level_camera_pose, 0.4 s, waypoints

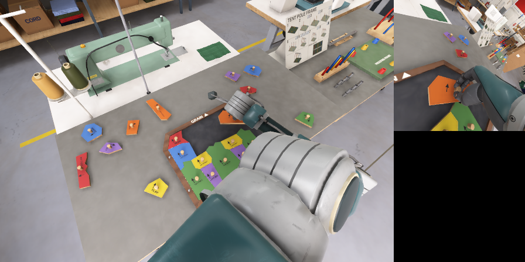R 169 613 437, 0 100 0, 49 0 87, 4, tips 15 38 124, 24 58 126, 6 56 125, -10 42 56, -22 42 51. Base. Head -44 59. Camera 696, 0 86 51, 100 0 0
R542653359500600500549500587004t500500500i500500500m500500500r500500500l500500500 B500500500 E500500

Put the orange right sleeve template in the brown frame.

R514654354500600500505500600000t501510497i499493498m500497499l501499501
